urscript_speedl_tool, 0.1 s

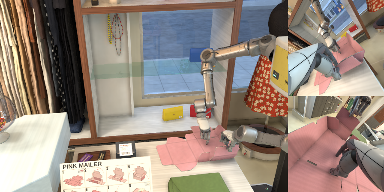R 374 1101 1533, 0 100 -2, 10 -2 -99, 27, tips 14 23 134, 16 86 135, 7 47 78, -11 44 70. L 440 994 1308, -17 98 14, 26 18 -95, 0, tips 17 -35 122, 21 -49 121, 7 -48 67, -11 -47 60. Base. Camera 1118, -1 45 89, 100 3 0

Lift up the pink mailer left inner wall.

speedl(in_tool([-0.060, 0.052, -0.003, 0.00, 0.02, 0.08]), a=5) # right
rq_move(195) # right
set_thumb([0.000, 0.000, 0.000]) # right
set_index([0.000, 0.000, 0.000]) # right
set_middle([0.000, 0.000, 0.000]) # right
set_ring([0.000, 0.000, 0.000]) # right
speedl(in_tool([-0.085, 0.040, -0.003, 0.02, 0.02, 0.14]), a=5) # left
rq_move(255) # left
set_thumb([0.000, 0.000, 0.000]) # left
set_index([0.000, 0.000, 0.000]) # left
set_middle([0.000, 0.000, 0.000]) # left
set_ring([0.000, 0.000, 0.000]) # left
set_base([0.000, 0.000, 0.00])
